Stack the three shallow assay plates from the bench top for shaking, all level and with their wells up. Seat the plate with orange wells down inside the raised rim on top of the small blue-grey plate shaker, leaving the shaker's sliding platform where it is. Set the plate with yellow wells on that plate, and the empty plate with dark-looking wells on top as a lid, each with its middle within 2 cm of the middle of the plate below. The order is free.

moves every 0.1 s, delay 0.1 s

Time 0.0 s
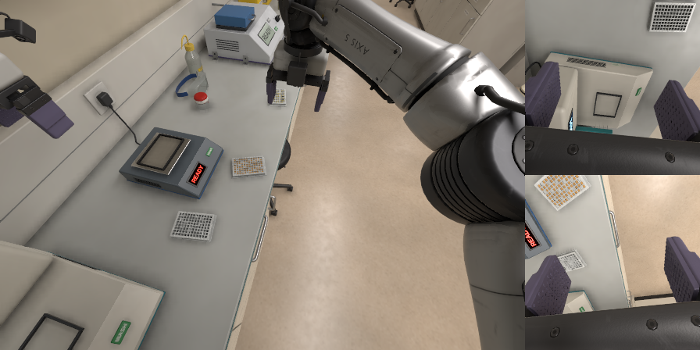C557 R515568347500600500596500474094e555536277 L400557315500600500596500474094e355523248

hold
B502500503
B506500511
B512500522
B519500532
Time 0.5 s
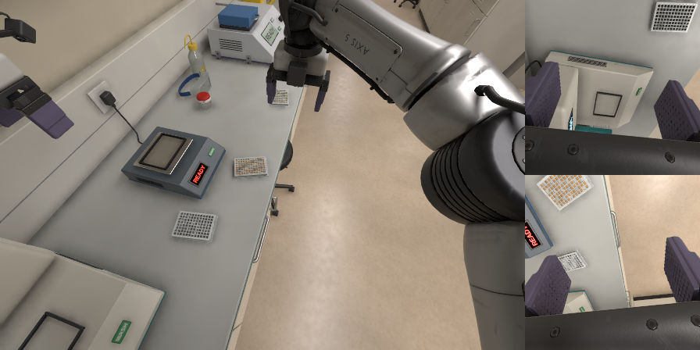C557 R514568347500600500597500475094e555536277 L399557315500600500597500475094e355523248

B526499542
B531498551
B536497559
B540494566
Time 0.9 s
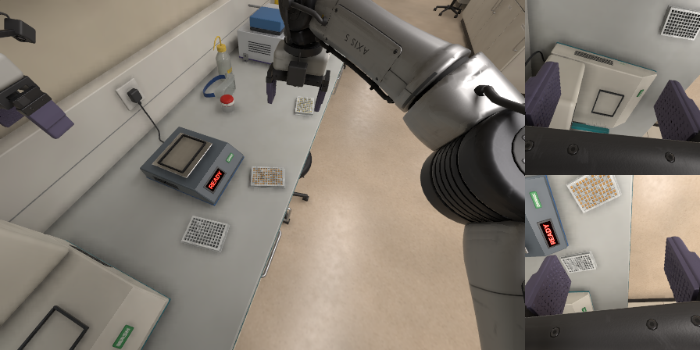C557 R515574352500600500597500476094e558542280 L401563318500600500597500476094e358529251

B544492572
B546490575
B547486577
B546483578
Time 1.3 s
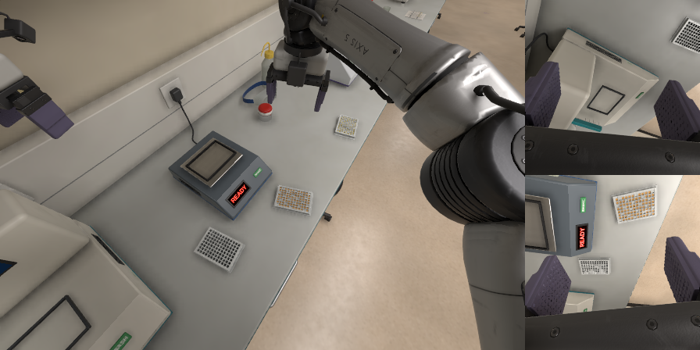C557 R513570349500600500597500477094e557538277 L400558314500600500597500477094e357524247

B545480579
B542478576
B538478572
B534478567
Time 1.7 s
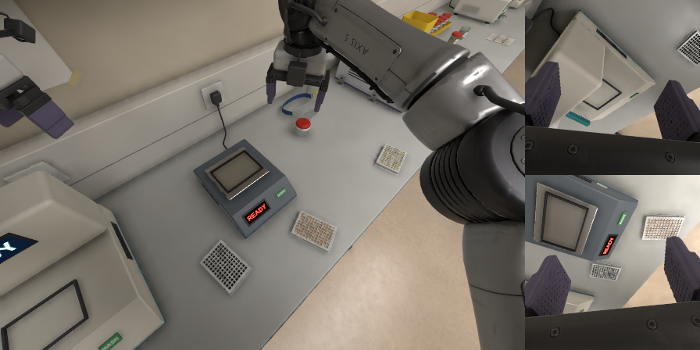C556 R517570349500600500597500477094e560538276 L403559314500600500597500477094e360525247

B529478561
B524480552
B519483544
B514486534
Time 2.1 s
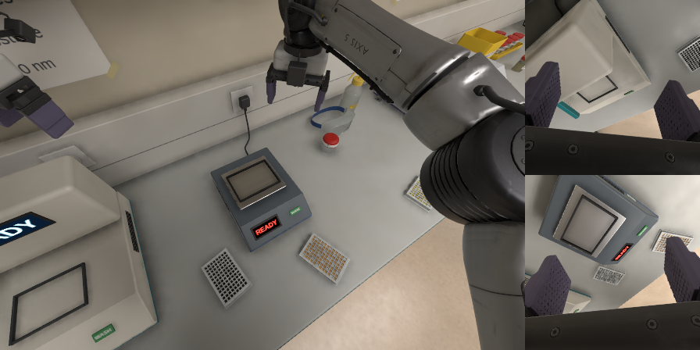C556 R515569351500600500597500476094e557537280 L401558317500600500597500476094e357524250

B510490524
B505495513
hold
hold
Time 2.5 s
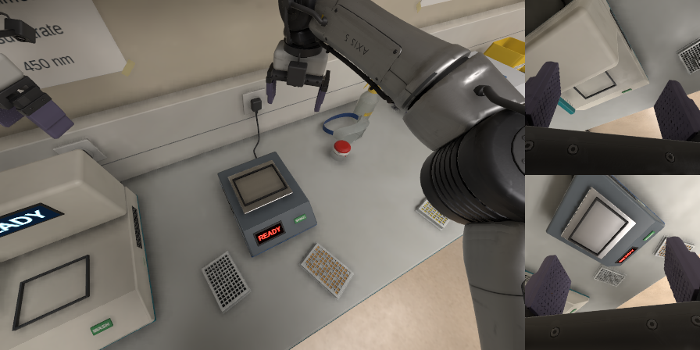C557 R518571347500600500597500475094e559539278 L404560314500600500597500475094e360526246

hold
hold
R501506498500499500500
R503513493500497500500
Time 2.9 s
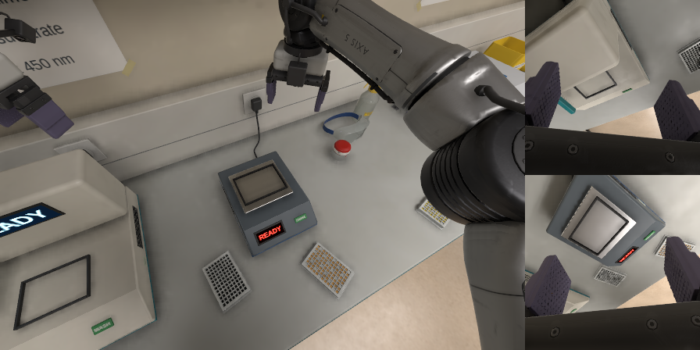C557 R518572347500600500597500475094e559539278 L404560314500600500597500475094e360526246

R507520483500493500500
R513525473500489500500
R517528463500486500500
R519528457499484500500
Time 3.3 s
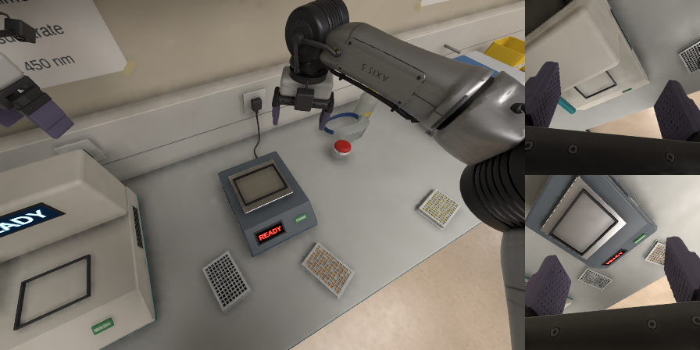C557 R523581338500600501599500488094e572541276 L404560314500600500597500475094e360526246

R519526455499482500500
R519525455500481500500
R520526454499482501500
R520526454499482500500e539511479
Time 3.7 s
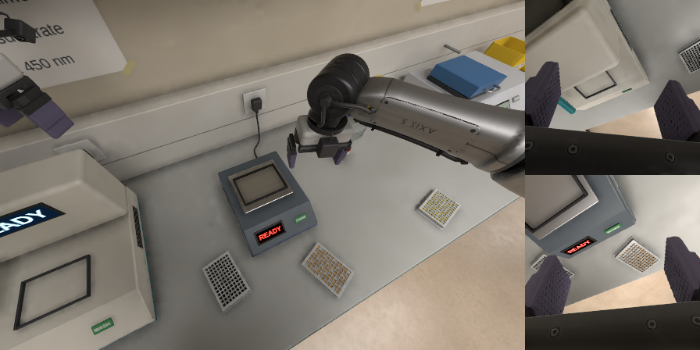C557 R530591321501600501599499511094e593545270 L404560314500600500597500475094e360526246

R520526454499482500500e535508478
R520526455499482500500
R520527455499482500500
R520528455499482500500
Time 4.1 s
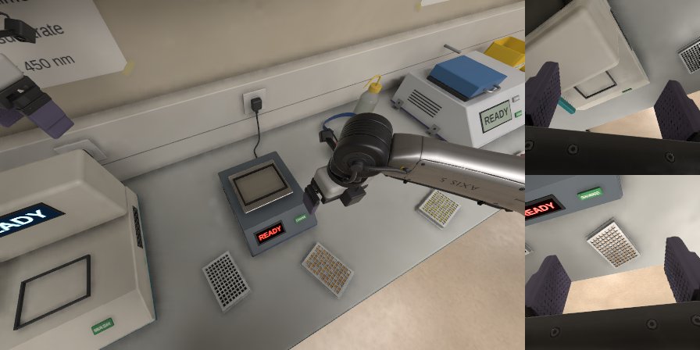C557 R539602302500600501593500537094e609550261 L404560314500600500597500475094e360526246

R519529457499482500500
R519531458500483500500
R518533460500484500500
R516536462499485500500e518518479
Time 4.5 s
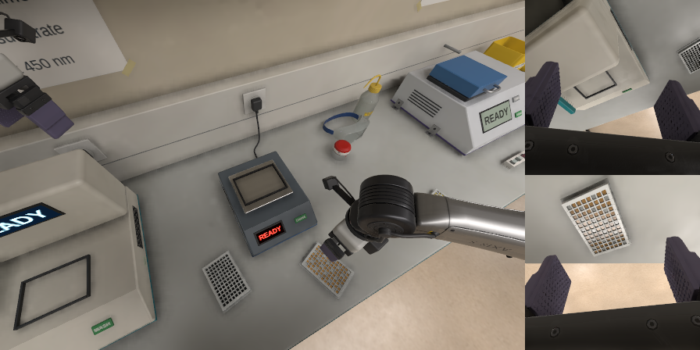C557 R549617281500600501578500563094e622557250 L404560314500600500597500475094e360526246

R513538470499488500500
R509537478500491500500
R505528487500495500500
R502518495
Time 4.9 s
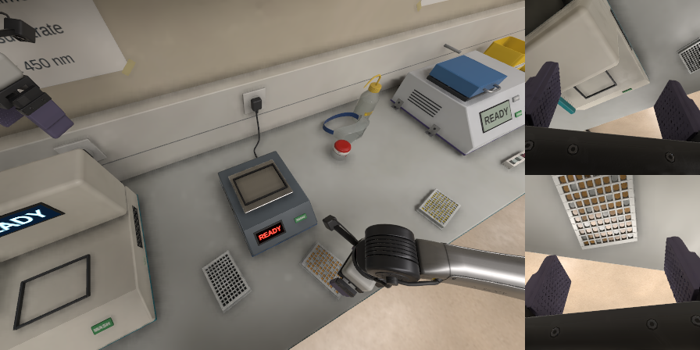C557 R554633269500600500566500575094e629566243 L404560314500600500597500475094e360526246

R501508499
R501502500
hold
hold
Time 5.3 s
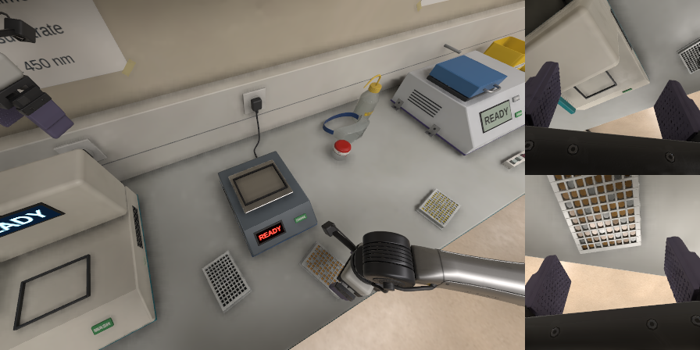C557 R555636268500600500566500575094e629569242 L404560314500600500597500475094e360526246

R496502503
R491505506
R485510509
R482515511500501500500
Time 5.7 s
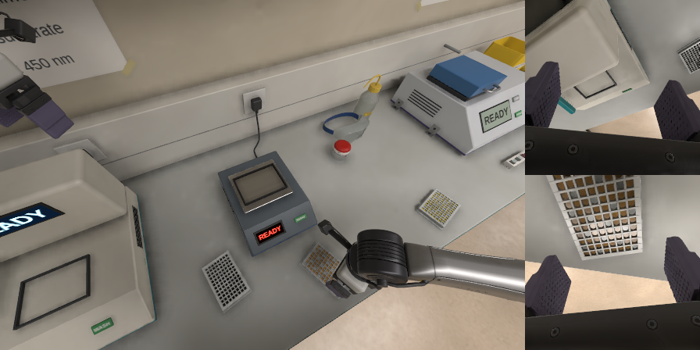C557 R553637269500600500566500575094e628570244 L404560314500600500597500475094e360526246

R486519509
R491519505
R496516501
R499512501
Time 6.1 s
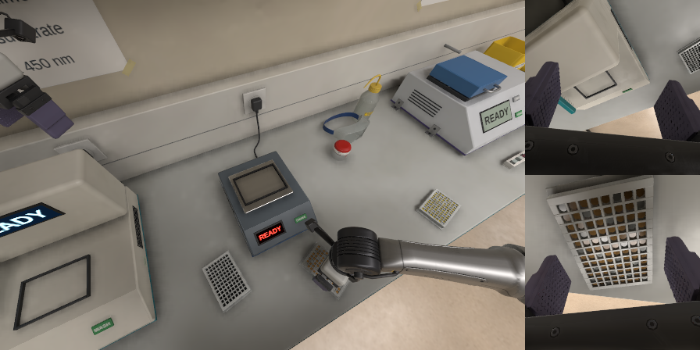C557 R547646273500600500566500575094e622576251 L404560314500600500597500475094e360526246

R500510500
R500508500
hold
hold
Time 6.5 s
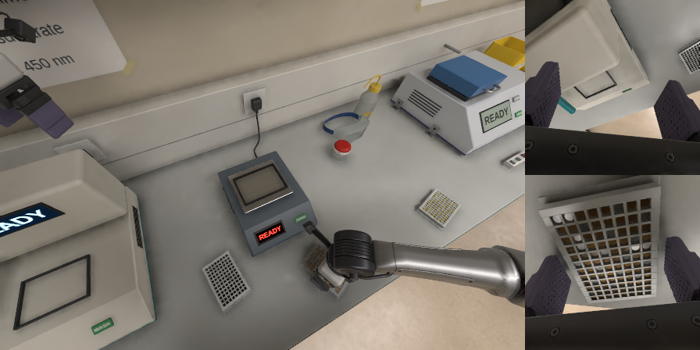C557 R546650273500600500566500575094e621579252 L404560314500600500597500475094e360526246

R501500500500500500460
R501500500500500500460
R500500500500500500460
hold
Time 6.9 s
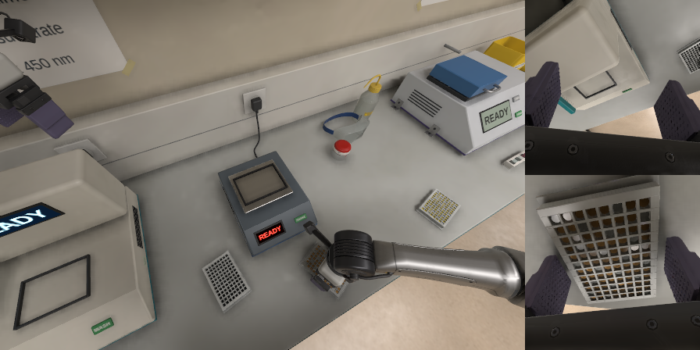C557 R547650273500600500566500575094e622579251 L404560314500600500597500475094e360526246

hold
R500500500500500500460
R500500500500500500490
R500500500500500500490
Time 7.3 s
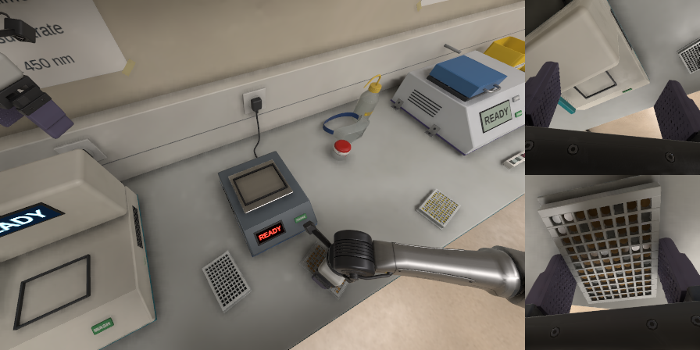C557 R547650273500600500566500575081e621579251 L404560314500600500597500475094e360526246

R500500500500500500490
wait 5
R500494500e500493501
R500486500
R498473502500502500500
R496462504500504500500
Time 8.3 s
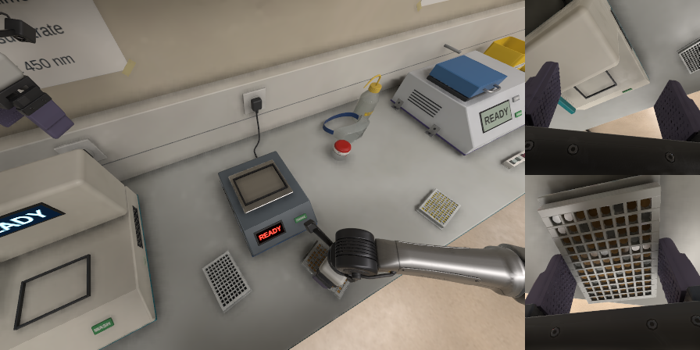C557 R546647273500600500566500575081e622576252 L404560314500600500597500475094e360526246

R492454507500507500500
R488451511500511500500
R484455515500515500500e486471513
R481461517500517500500
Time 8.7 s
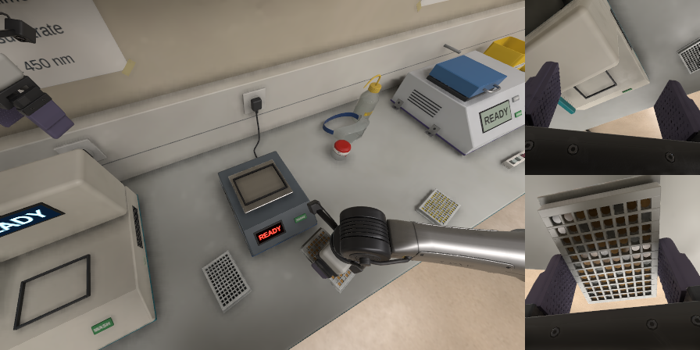C557 R543628276500600500574500567081e620566253 L404560314500600500597500475094e360526247

R479469518500518500500
R479476517500519500500
R479481518500519500500
R480485518500518500500
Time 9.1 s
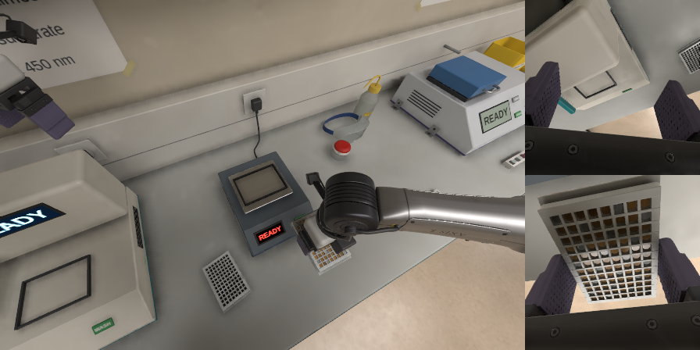C557 R533613284500600500591500541081e612557260 L404561314500600500597500475094e360526247

R480488518500518500500
R480491518500519500500
R479494518500518500500
R479496518501518500500e479494512
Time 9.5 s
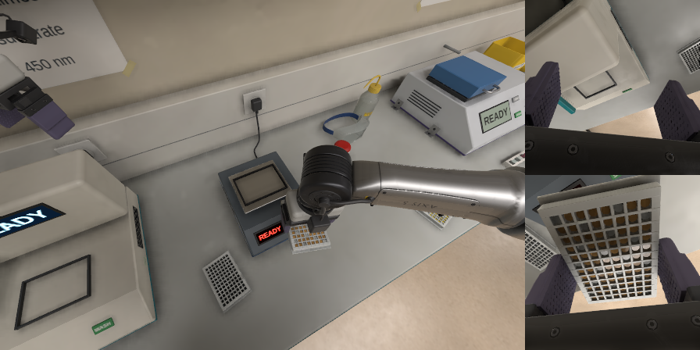C557 R524608292500600499599500514081e603554267 L404561314500600500597500475094e360526247

R480499518501519500500e477495512
R480502517500519500500e477498512
R480505517500518500500
R480508518501518500500
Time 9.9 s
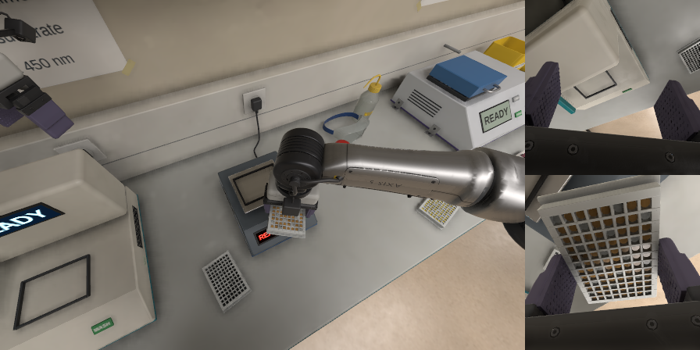C557 R516608298501600500599499489081e592552272 L404560314500600500597500475094e360526247

R480512518501518501500
R480517517500517501500
R484523514500515500500
R488526511500512500500
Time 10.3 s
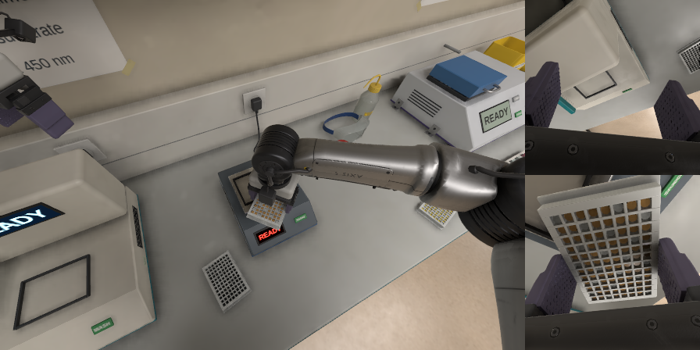C557 R506614307500600499592500460081e583555277 L404560314500600500597500475094e360526246

R493522506501507500500
R497516502
hold
R500502500
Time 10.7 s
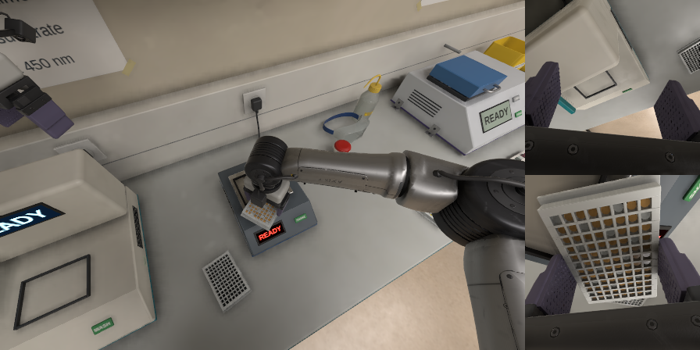C557 R503622309500600500588500452081e578561279 L404560314500600500597500475094e360526246

hold
hold
R500500503500502500500
R499500506500505500500
R497500511500509500500
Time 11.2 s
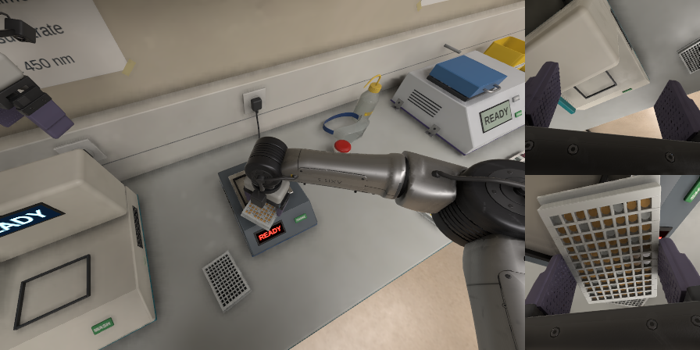C557 R503623310500600500587500451081e578561279 L404560314500600500597500475094e360526246

R496499516500513500500
R495499519500516500500
R495500520500518500500
R496501519500517500500
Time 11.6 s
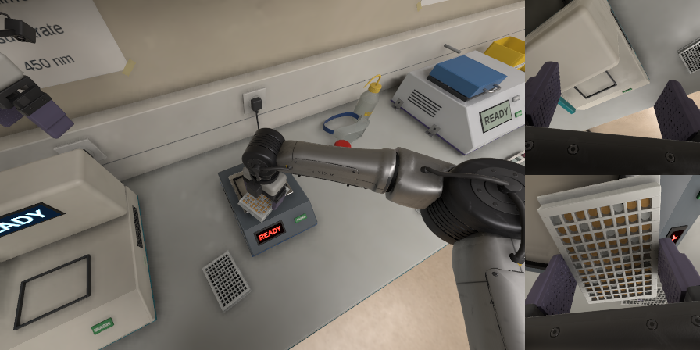C557 R502623315500600500579500438081e574562280 L404560314500600500597500475094e360526246

R496501517500515500500
R497500515501513500500
R497500513501511500500
R498500511500509500500
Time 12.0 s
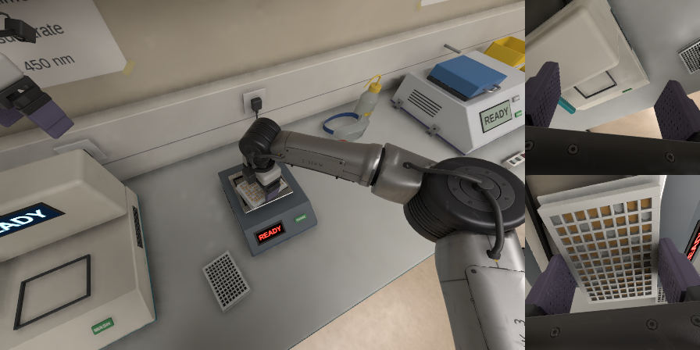C557 R500623323500600499561499421081e568563281 L404560314500600500597500475094e360526246

R498501510500508500500
R498501509501507500500
R498503508501506500500
R499506505500504500500
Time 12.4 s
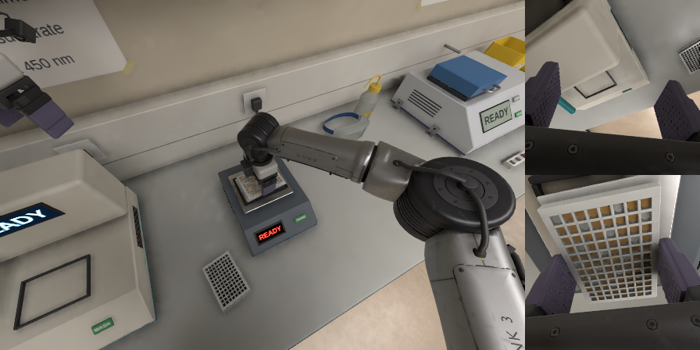C557 R499624328500600500550500413081e565564282 L404560314500600500597500475094e360526246

R499509501
R500510500
R500509500
R500506500
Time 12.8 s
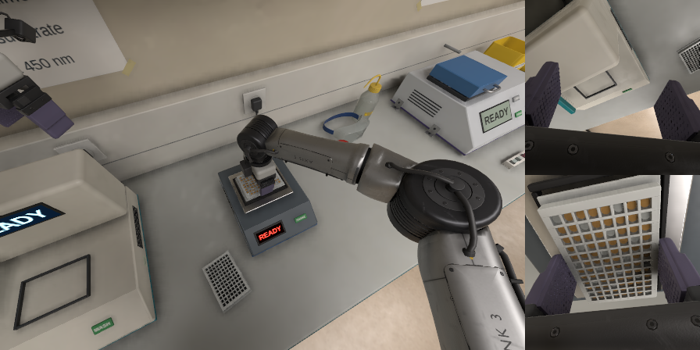C557 R499627329500600500545500411081e564566282 L404560314500600500597500475094e360526246

R500503500
hold
hold
hold
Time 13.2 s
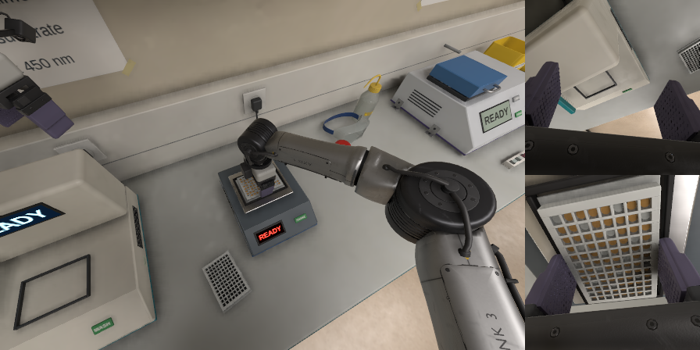C557 R498629329500600500545500411081e564567282 L404560314500600500597500475094e360526246

R500500500500501500513
hold
hold
hold
hold
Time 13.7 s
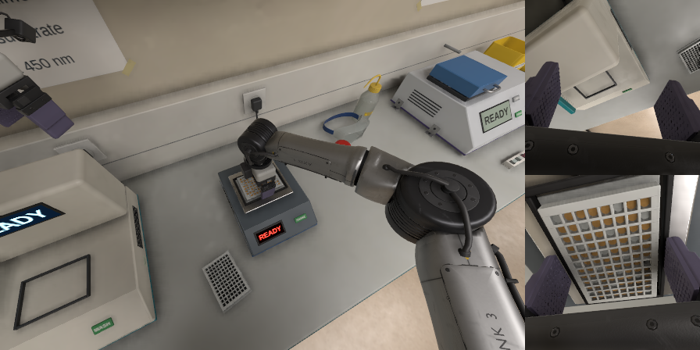C557 R499629329500600500545500411094e564567282 L404560314500600500597500475094e360526246

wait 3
R503495500
R508489499500499500500
R521485498500498500500e521487495
R535485496500497500500e533487492
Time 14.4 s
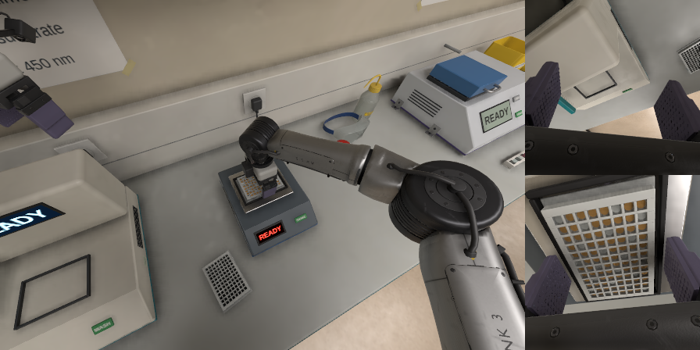C557 R499628329500600500545500411094e565566282 L404560314500600500597500475094e360526246

R546488494500497500500e541489489
R552492493499496500500e545491485
R554496493499496500500
R554498493500496500500
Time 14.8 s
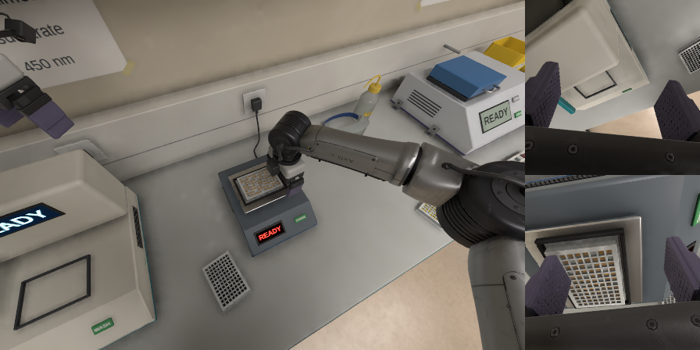C557 R516622327500600501549500413094e582561278 L404560314500600500597500475094e360526246

R554499493500496500500
R555500493499496500500
R555501493499496500500
R554502494500496500500
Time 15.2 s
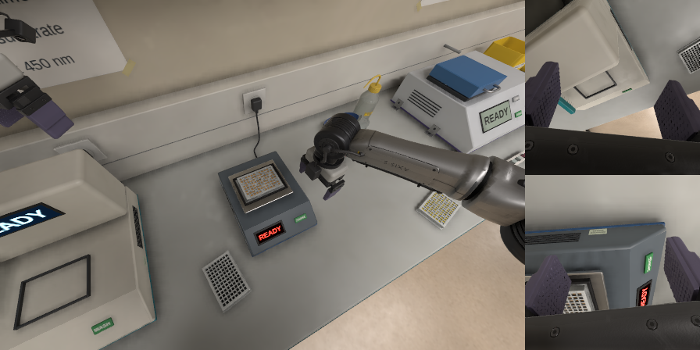C557 R542621324500600500555500416094e601560269 L404560314500600500597500475094e360526246

R554503493500496500500
R554504493500496499500e529500474
R554505493500496499500e526501475
R553505494500496500500e524503475
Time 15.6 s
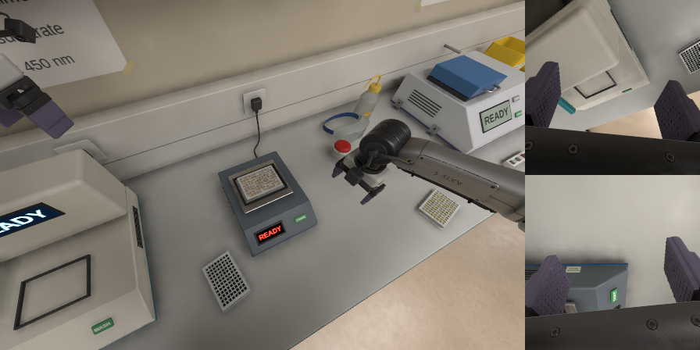C557 R566622322500600500560500420094e615561258 L404560314500600500597500475094e360526246

R554506493499496500500e522503475
R554506493500497500500
R554507493500497500500
R554509493500496500500
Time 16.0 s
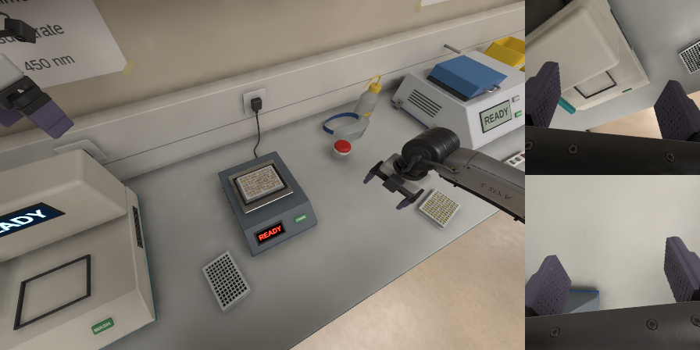C557 R590625319500600500565500424094e625563247 L404560314500600500597500475094e360526246

R553509494500496499500
R553510494500496499500
R553512493500496500500
R552514493500496500500
